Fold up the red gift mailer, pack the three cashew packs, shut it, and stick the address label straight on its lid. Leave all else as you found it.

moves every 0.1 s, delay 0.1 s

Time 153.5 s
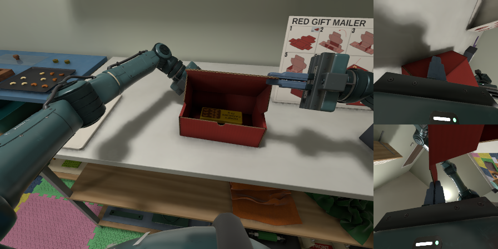C543 R543544336403500523488585449002e615573257 L518586381575564483563423485000e441551325 E512543

R499508497519500496500
R499508497519500496500
R499508498519500495500
R499508498519500495500e498505496
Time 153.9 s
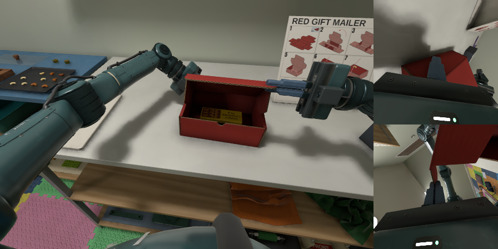C543 R542547335403500523494596474002e613577256 L518586381575564483563423485000e441551325 E512543

R499508499518500496500
R500508499518501496500
R500509499519501496500
R500509500519500496500
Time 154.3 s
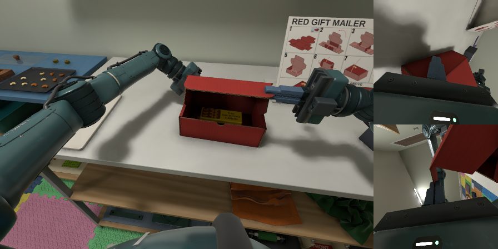C543 R542551334403500522499600497002e611580254 L518586381575564483563423485000e441551325 E512543

R500508501519500495500 L500500499
R500508501519500495500
R500508501518500496500
R500508502518500496500
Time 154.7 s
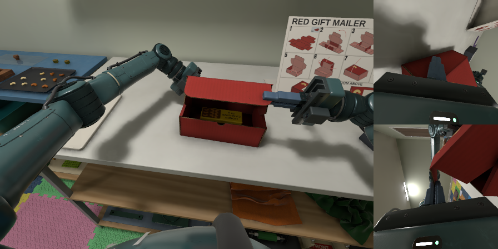C543 R542555334403500523506596527002e609584254 L518586381575564483563423485000e441552325 E512543

R500508502519500496500
R501508503519500495500
R501508503518501495500
R501507504518501496500
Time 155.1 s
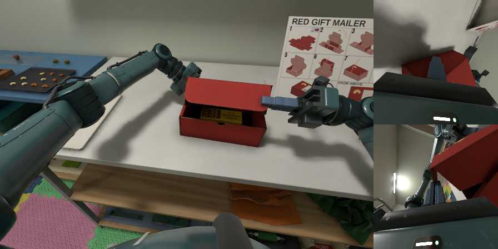C543 R542558335403500522511585551002e606587254 L518586381575564483563423485000e441552325 E512543

R501507504518500496500
R501506505518500496500e496503502
R501506504517501496500
R500504503511501497500
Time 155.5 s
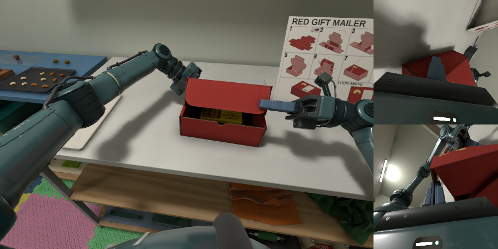C543 R543561337402499522516568572002e603589255 L518586381575564483563423485000e441552325 E512543

R500501501504501498528
R499497498498501500500
R499493496495500501500
R499492494
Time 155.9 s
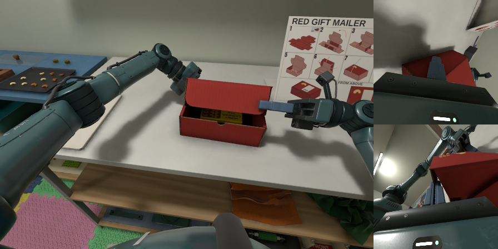C543 R543561337403500523518562577002e603589255 L518586381575564483563423485000e441552325 E512543

R499493494
R499496496
hold
hold
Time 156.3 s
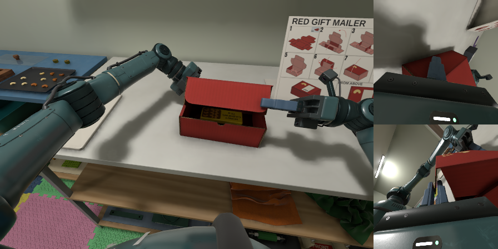C543 R542558335403499523517564575014e604589254 L518586381575564483563423485000e441552325 E512543

hold
hold
hold
R517499494
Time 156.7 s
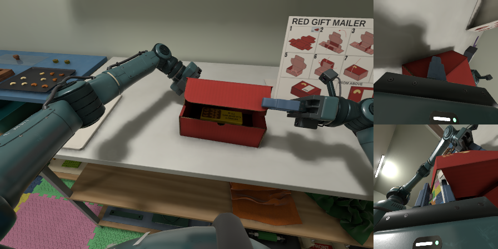C543 R542559335403500523517564575030e604589254 L518586381575564483563423485000e441552325 E512543

R532497491500500499540
R531490497502498493540
R518482506503496486540
R511478511504495483540
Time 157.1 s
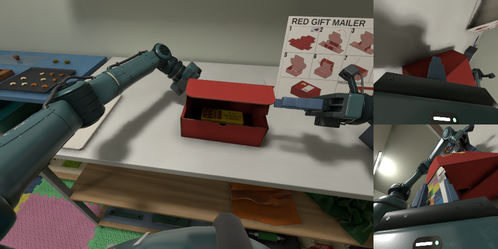C543 R552556333402506521520561576045e608586253 L518586381575564483563423485000e440552325 E512543

R510478511505494483540
R508479511505494483537
R504480511505495483500
R497482511505495483500
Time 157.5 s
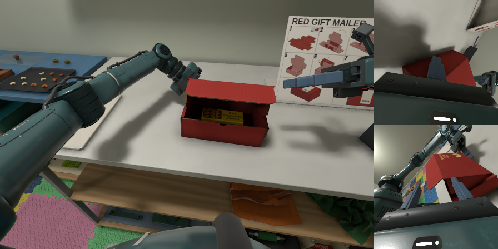C543 R556546338405529514527550582081e611571265 L518586381575564483563423485000e441552325 E512543

R491484511504495483500
R485486511504495484500
R482487510505495484500
R479488510505495483500
